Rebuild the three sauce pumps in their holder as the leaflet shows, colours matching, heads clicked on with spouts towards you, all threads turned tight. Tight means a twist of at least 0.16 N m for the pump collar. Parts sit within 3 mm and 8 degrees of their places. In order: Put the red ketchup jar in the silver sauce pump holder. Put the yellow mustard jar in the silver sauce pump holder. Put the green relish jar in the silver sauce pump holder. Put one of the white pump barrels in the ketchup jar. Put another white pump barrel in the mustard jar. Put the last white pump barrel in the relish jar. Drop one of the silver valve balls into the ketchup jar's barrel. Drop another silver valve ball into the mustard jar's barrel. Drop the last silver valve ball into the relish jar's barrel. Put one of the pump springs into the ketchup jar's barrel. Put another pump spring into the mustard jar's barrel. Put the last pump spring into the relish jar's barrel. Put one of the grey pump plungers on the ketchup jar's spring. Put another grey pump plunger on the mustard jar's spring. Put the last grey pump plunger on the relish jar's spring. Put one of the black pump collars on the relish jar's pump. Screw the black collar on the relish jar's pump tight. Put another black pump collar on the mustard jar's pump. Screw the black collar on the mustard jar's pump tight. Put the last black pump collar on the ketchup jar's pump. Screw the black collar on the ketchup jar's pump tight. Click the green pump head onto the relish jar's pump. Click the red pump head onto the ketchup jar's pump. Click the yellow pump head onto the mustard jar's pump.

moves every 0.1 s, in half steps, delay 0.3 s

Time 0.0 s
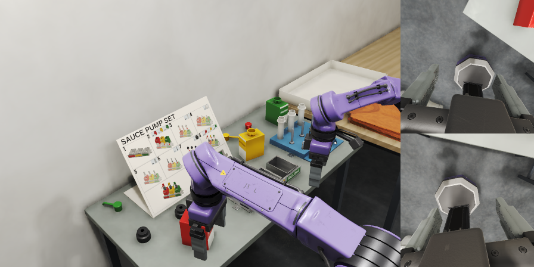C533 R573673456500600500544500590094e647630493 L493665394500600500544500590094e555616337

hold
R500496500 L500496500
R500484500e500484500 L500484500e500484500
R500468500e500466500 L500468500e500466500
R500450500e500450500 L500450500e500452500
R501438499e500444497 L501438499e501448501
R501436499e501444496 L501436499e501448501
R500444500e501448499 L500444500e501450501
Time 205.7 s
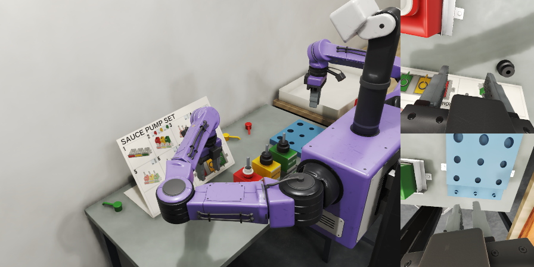C533 R600677566500600500552500585020e680641548 L489702494500600500438500421066e474652409

L426558460499414501500
L442546472499434501500
L465526485499462501500
hold
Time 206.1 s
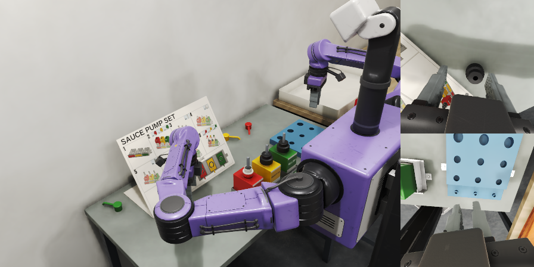C533 R600677566500600500552500585020e680641548 L474712485500600500491500400066e474654401

hold
hold
hold
hold
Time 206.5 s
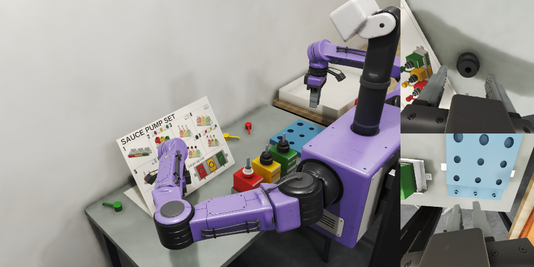C533 R600677566500600500552500585020e680641548 L467718481500600499521499402066e474654398

L503518500
L506538500503500500500
L504552498
L503550497e503524500
L501540499
L503530500
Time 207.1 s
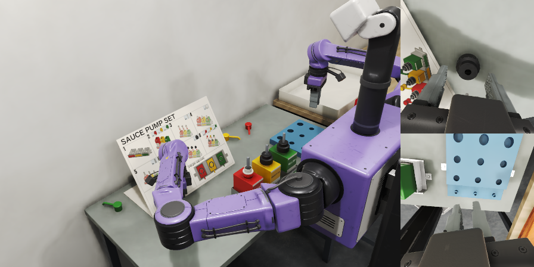C533 R600677566500600500552500585020e680641548 L467722481500600500521500402066e474656398

L500516500
L500508500500500500474
hold
hold
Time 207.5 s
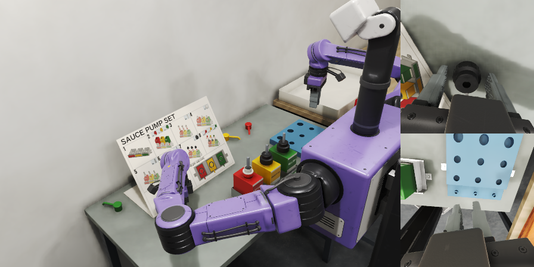C533 R600677566500600500552500585020e680641548 L468728481500600501521501402066e475659398

hold
L500496500
L509472502500500500493
L520442505500492500500
L543414512500460500504
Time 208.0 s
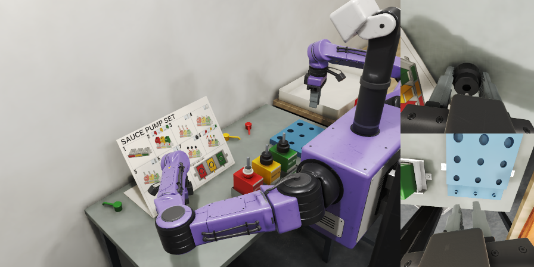C533 R600677566500600500552500585020e680641548 L468729481500600501521501402045e475659398

L563402516499422499500e495460509
L578398521499394499500e494452522
Re500502500 L583398521499382499500e496446529
L585398522499378499500e497436530
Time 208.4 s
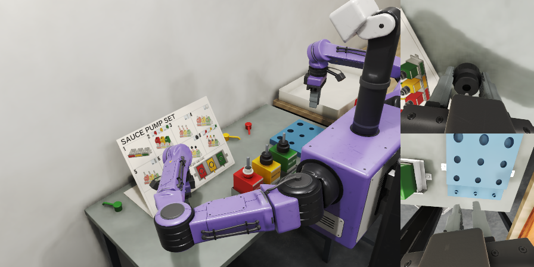C533 R600677566500600500552500585020e680641548 L472719482500600501534501406045e474653398

L585398522499376499500e501432535
L589400523500376497500
L592404523500376497500
L601412526500376497500e520410550
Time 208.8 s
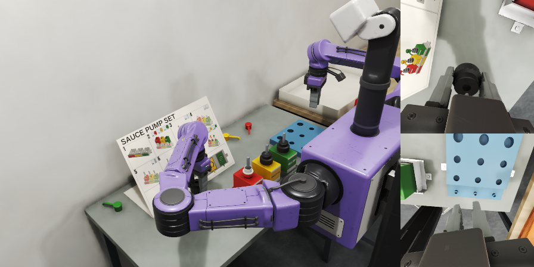C533 R600677566500600500552500585020e680641548 L485703485499600501582501443045e474646402

L606424528499376499500e527408557
L618448530499378499500e535412563
L619470532500382500500e542416567
L606494528501398499500e542434561
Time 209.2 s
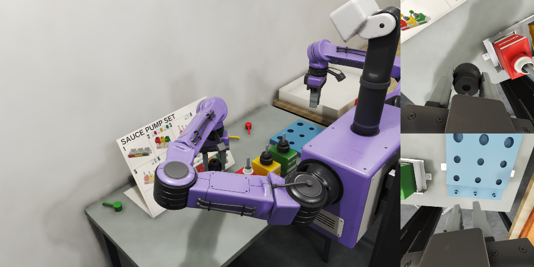C533 R600677566500600500552500585020e680641548 L503684490500600501597500525045e477627412

L582506522501420499500e534454549
L547508513501452499500
L520504505
hold
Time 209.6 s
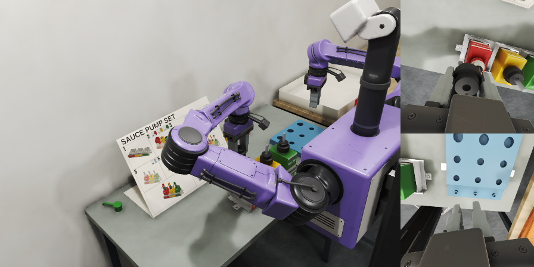C533 R600677566500600500552500585020e680641548 L521679495499600500564501577045e482616421

hold
hold
L500506500
L499514501
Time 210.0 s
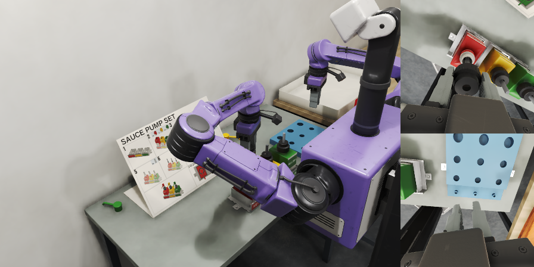C533 R600677566500600500552500585020e680641548 L527680496500600500546500589045e485613425

L500530500
L500542500
L500548500
L500544500e491524510
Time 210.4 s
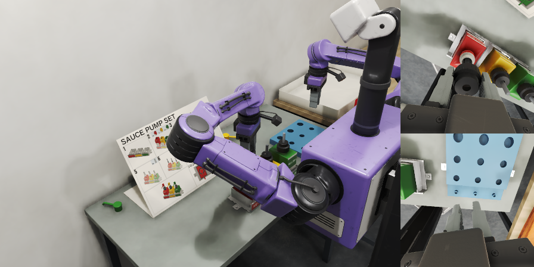C533 R600677566500600500552500585020e680642548 L527682497500600500546500589045e485614425

L500538500
L501534499
L500532500
L500532500
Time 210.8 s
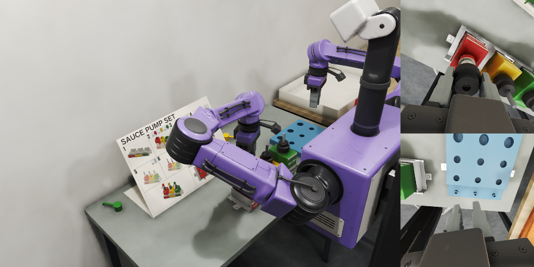C533 R600677566500600500552500585020e680641548 L527690497500600500546500589045e483618427

L500530500
L500526500
hold
L499506499
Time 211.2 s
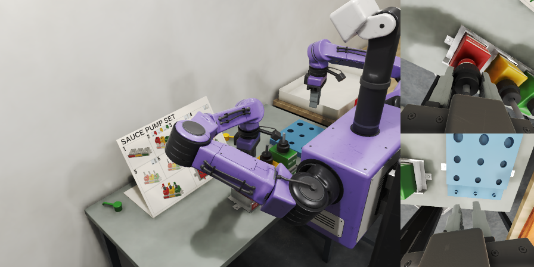C533 R600677566500600500552500585020e680641548 L527696497500600500546500589045e483619428

hold
hold
hold
L500502500
